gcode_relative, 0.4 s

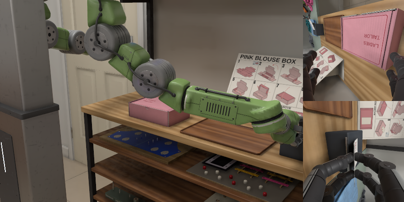R 440 -610 890, 90 1 -43, 43 0 90, 0, tips 19 -4 145, 18 7 145, -18 7 146, -18 -4 146. L 560 108 949, 1 -76 -64, -1 64 -76, 126, tips 19 73 147, 18 -74 146, -18 -74 146, -18 74 146. Base. Camera -553 -923 1266, 71 64 -28, 67 -75 -1

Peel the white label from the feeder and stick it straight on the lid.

T1 G91 G1 X5.7 Y52.5 Z51.3 A0.0 B7.1 C0.3 S0.0
T2 G91 G1 X-0.1 Y0.6 Z0.0
